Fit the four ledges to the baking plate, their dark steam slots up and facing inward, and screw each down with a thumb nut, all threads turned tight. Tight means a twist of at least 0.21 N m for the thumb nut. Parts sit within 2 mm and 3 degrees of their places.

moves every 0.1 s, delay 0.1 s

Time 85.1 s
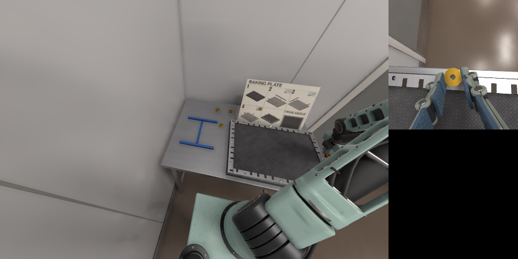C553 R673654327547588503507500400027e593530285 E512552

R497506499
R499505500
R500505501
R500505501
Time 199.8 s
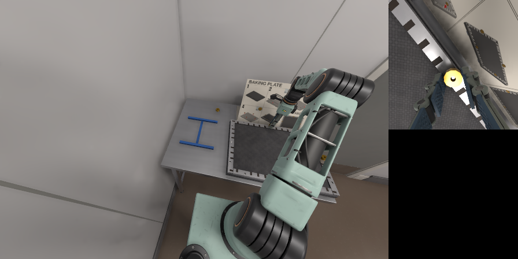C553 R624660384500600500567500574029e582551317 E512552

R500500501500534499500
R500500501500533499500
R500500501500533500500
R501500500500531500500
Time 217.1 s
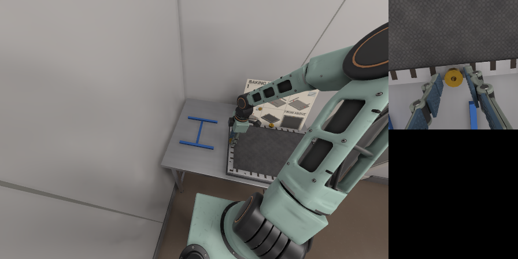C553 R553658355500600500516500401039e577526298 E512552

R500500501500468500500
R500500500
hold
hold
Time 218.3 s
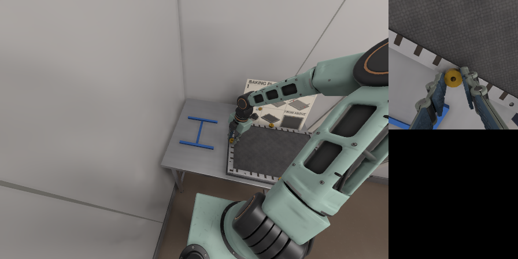C553 R553659354500600500552500415027e580527298 E512552

R500500500500546500500
R500500500500557500500
R500500500500558499500e480491503
R500500500500558499500
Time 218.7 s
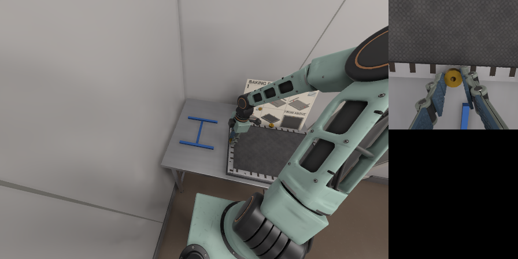C553 R553659354499600500498500400027e574524298 E512552

R500500500500557499500
R500500500500557499500
R500500500500558499500
R500500500500558499500
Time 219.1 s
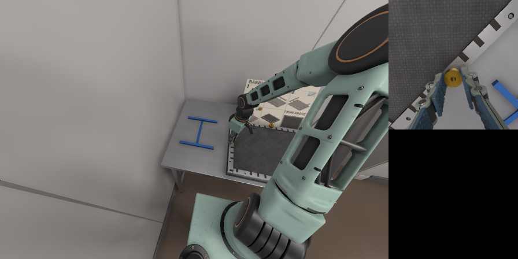C553 R553659354500600500423500437027e565521300 E512552

R500500500500558499500
R500500500500557499500
R500500500500558499500
R500500500500558499500
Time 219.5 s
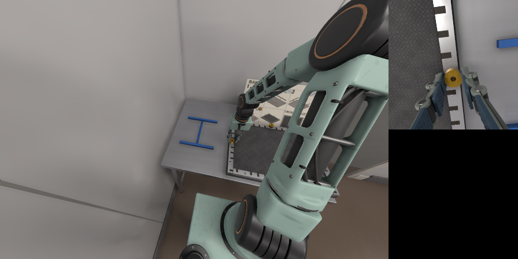C553 R553659354499600500404499528027e554518302 E512552

R500500500500558499500
R500500500499558499500e483499503
R500500500499558499500
R500500500500557499500
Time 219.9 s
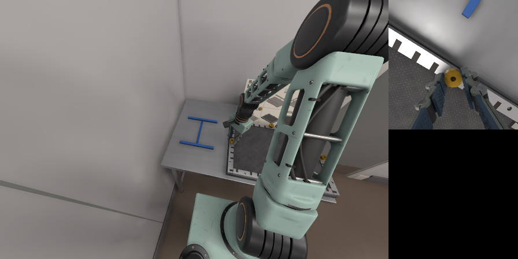C553 R553659354499600500461500592027e547518303 E512552

R500500501500557499500
R500500501499558499500
R500500501500558499500
R500500501500558499500
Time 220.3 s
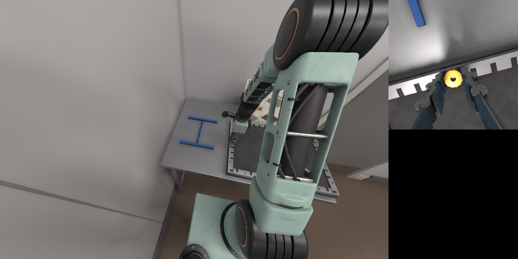C553 R553659354500600500545500589027e538518304 E512552

R500500501500557500500
R500500501500558499500
R500500501500558499500e482503504
R500500501500557500500
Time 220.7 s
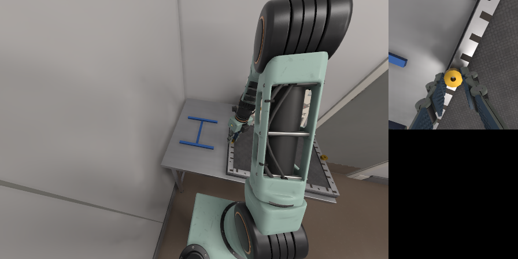C553 R553659354500600500597500524027e530519306 E512552

R500500501500553500500e471508505
R500500501500534499500
R500500501500512499500
hold
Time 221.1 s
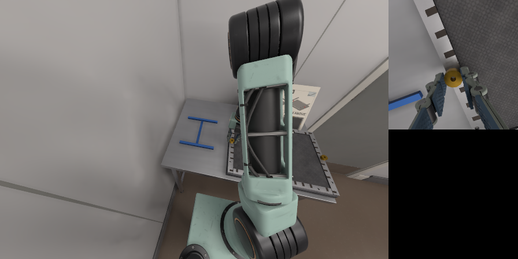C553 R554659354500600500593500464027e523522307 E512552

hold
R500500501500499500512
hold
hold
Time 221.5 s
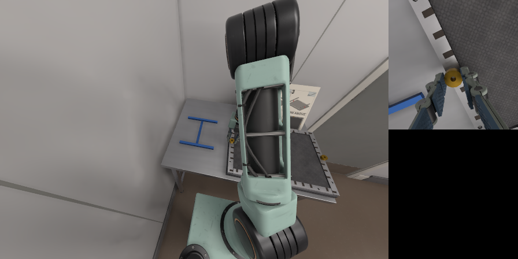C553 R553659355500600500592500462030e522522307 E512552

hold
R500500499500487500500
R500500499500465500500
R501499500500449500500
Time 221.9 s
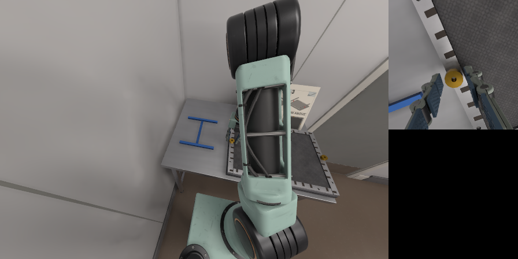C553 R553659355500600500597500476039e525521307 E512552

R501500500500444500500
R500500500500444500500
R500500500500444500500
R500500500500444500500
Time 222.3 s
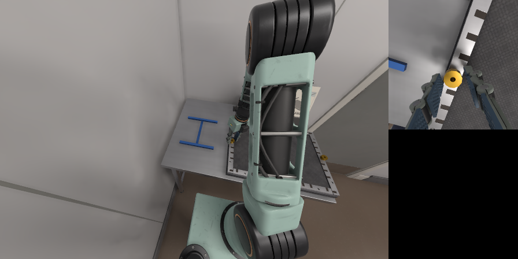C553 R553659355500600500588500547039e530519306 E512552

R500500500500444501500
R500500500500444501500
R500500500500444500500
R500500499500444500500
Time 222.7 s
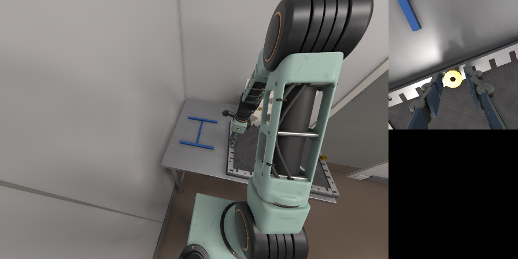C553 R553659355500600501513499599039e540518304 E512552

R500500499499443500500
R500500500499444501500
R500500500500444501500
R500500500500444501500
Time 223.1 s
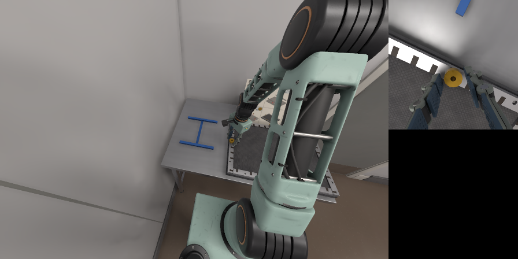C553 R553659354500600500434500575039e548518303 E512552

R500500500500444500500
R500500500500445500500
R500500500500445500500
R500500500500444501500e523504497
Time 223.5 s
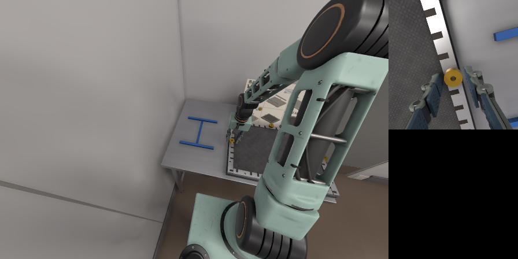C553 R553659354500600500400500501039e555519302 E512552

R500501500500444501500
R501500500500444500500
R500500500500444500500
R499500500500444500500
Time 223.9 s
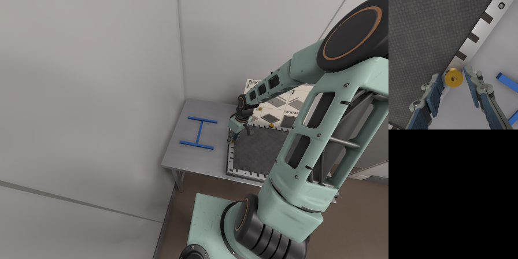C553 R553659354500600500433500426039e564521300 E512552

R500500500500444500500
R500501500499444500500
R500501500499443501500
R500500500500456501500
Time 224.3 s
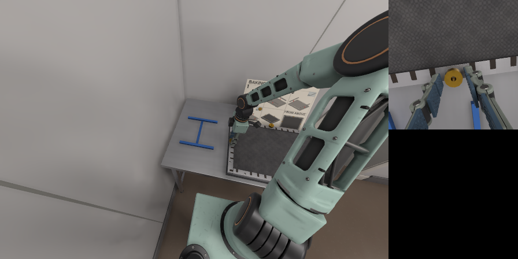C553 R553659355500600500500500400039e570523299 E512552

R501499500501479500500
hold
hold
hold
